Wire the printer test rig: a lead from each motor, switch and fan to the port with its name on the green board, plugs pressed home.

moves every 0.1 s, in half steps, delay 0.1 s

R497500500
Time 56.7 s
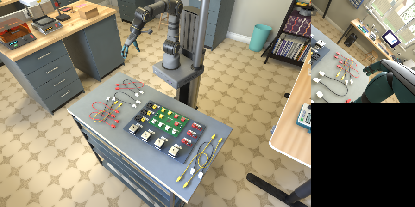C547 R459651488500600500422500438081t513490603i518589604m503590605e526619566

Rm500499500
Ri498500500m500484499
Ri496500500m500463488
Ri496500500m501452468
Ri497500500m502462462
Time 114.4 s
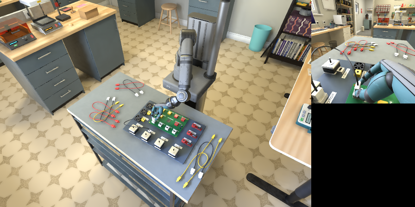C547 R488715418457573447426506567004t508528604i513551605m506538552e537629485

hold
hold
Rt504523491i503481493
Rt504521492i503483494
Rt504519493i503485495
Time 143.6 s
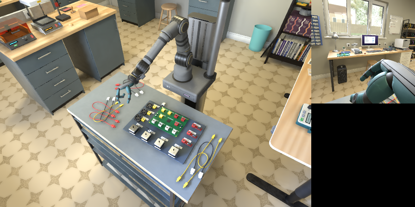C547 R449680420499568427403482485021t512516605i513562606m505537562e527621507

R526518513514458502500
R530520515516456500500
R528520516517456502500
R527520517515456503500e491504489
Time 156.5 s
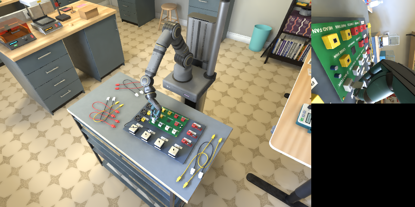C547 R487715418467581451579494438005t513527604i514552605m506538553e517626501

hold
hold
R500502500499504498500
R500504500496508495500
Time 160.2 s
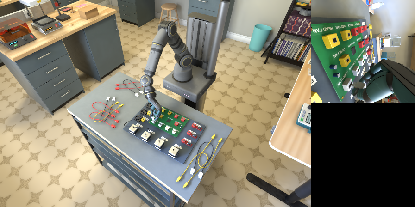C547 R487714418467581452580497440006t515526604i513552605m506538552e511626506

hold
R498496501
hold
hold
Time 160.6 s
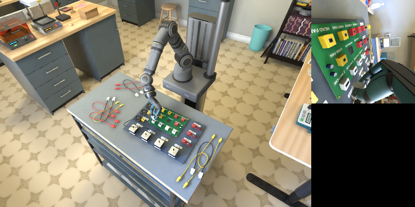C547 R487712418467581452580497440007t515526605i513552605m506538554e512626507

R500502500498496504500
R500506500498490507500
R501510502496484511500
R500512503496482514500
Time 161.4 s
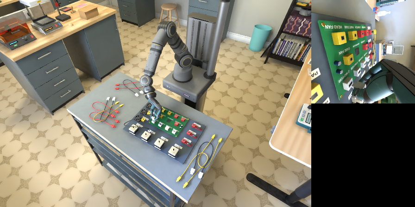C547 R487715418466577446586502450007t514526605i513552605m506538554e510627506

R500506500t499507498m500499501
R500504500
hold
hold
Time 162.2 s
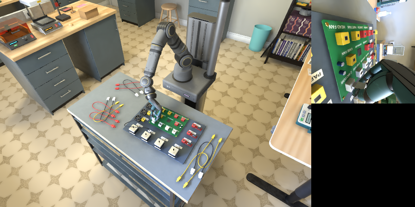C547 R488716418466577446586502450006t513526605i513553605m506537554e509627506

R497502500499502498500t502519493i503481493e489504509
Ri503482493m500500499e484506513
R498504501497504497500t502512496i502488496
R498504501497504497500t502513496i503486495
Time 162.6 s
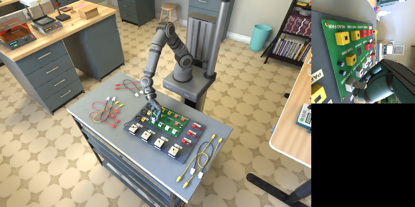C547 R487716418466577445586502449005t513527604i513552605m506538553e508628508

Rt502516495i503484494e489504509
Rt502518494i503482493
Rt503520493i503480492
Rt503521492i503479492
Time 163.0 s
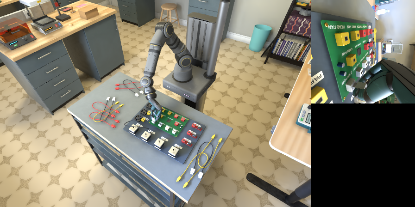C547 R487717418466577445585500447005t512527604i513552605m506538553e506629509

hold
Ri502479491
Rt507519493i495479490
Rt508519493i495481491
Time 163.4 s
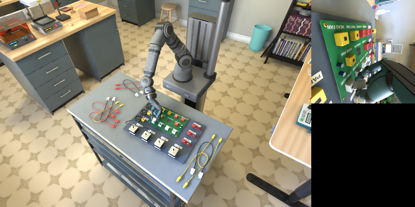C547 R488717418466577445585500447001t507530603i522550605m506538553e506629509

Rt507515495i502484494
Rt504511497i502490497
hold
hold
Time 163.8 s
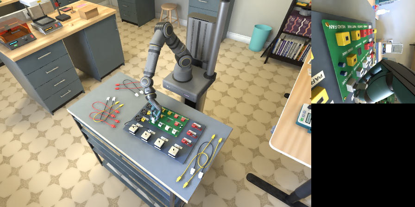C547 R487717418466577445585500447005t510526604i513551605m506538553e506629509

hold
hold
hold
hold
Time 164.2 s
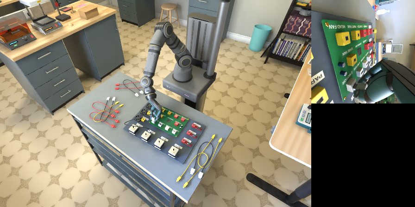C547 R487717418466577445585500447006t510526604i514552606m506538553e506629509

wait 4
R500498500t503510497i501491497
R500496500t503509498
R500492500i501492498
R497488500m500500501
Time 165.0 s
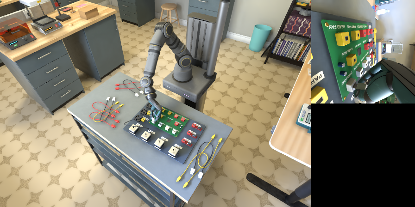C547 R487717418466577445585500447006t511526604i513552606m506538553e506629509

R497484500t501509498
R499480498t501508498
R500476500
R500472500
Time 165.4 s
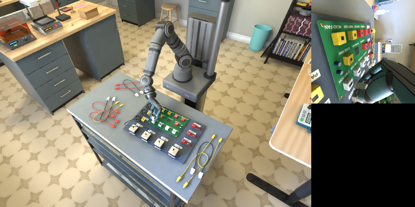C547 R487714418466577445585500447006t511526605i513552606m506538553e509627509

R498472501
Rm500500501
hold
R500498500t501507498
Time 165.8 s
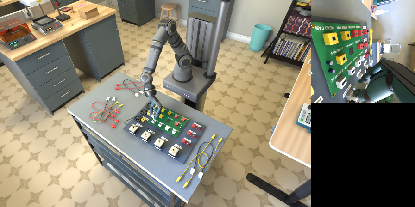C547 R487710418466577445585500448006t511526605i513552606m506538554e511626510

hold
hold
R498488501
R498474501502500499500
R504460505508502494500
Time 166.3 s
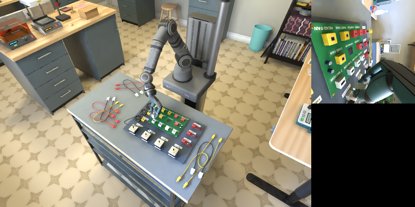C547 R487709418466577445585500447006t511526605i514552606m506538554e513625510

R510452510515502490500
R518456516526504484500
R522468521534504478500
R524482524538506474500
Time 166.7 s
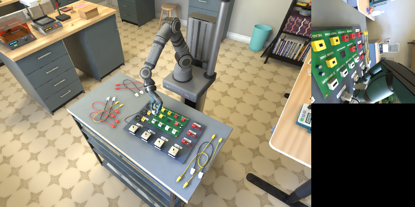C547 R489702420470582452584500446006t511526605i514552606m506538554e518623510

R524494527540508473500t500508498
R526500526540508473500
R526502526538506474500
R526502526537506473500
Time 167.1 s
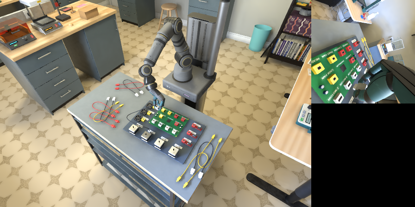C547 R495700426484596477582500442006t510526605i514552606m506538554e519623508

R526504526537506473500t502508498
R526504526539506471500
R523504525539506471500
R523506525537506470500
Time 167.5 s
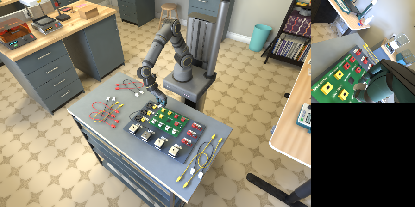C547 R500701430498600497580500440006t510526605i514552606m506538554e516624506

R526506526537508470500
R526506526536506471500
R524506527536506471500
R524514527535506470500
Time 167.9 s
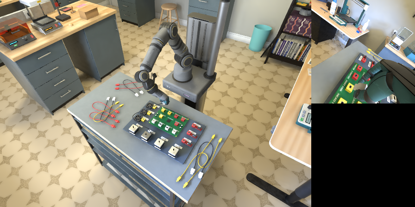C547 R505702436516597520577500436006t510526605i514552606m506538554e512627503

R524522527536508468500
R526534526535508467500
R526546526535506467500
R524558527533506468500
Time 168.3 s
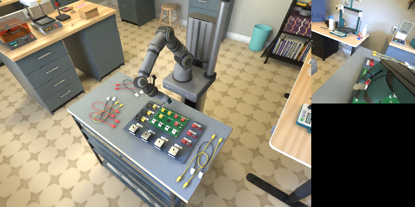C547 R510705441535585539574500433006t510526605i514552606m506538554e507631499

R524566527531506472500
R524562527525504477500
R523556525517502483500
R520546522
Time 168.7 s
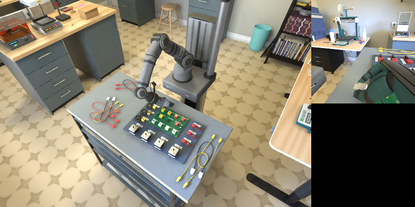C547 R515715446550569553572500431006t510526605i514552606m506538554e500639494

R518538519
R513528516
R509520511
R505510506
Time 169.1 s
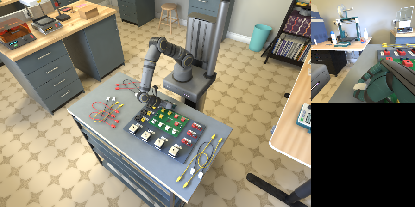C547 R518723450553565555572500431006t510526605i514552606m506538554e497642493

hold
hold
Rt501510498i501490497
Rt501511497i501489496m500500499
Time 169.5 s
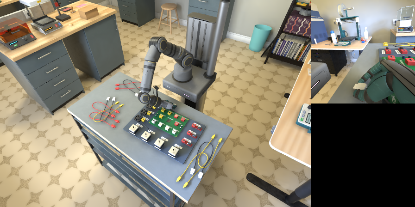C547 R519724450553565555572500431006t511526605i514552606m506538554e497642493

Rt501508498i501492497
Rt500503499i500497499
Rt500499500i500501500m500500501
Rt500498500i500501500m500500501
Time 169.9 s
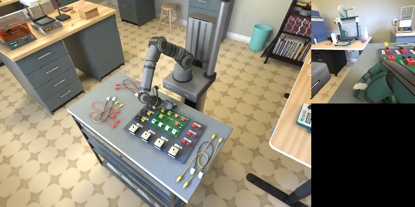C547 R519724450553565555572500431007t511526605i513553606m506538554e497642493

Rt500498500i500502500
Rt500497500i500502500
Rt500494500i500506500m500500501
Rt501490500i500508500m500500502
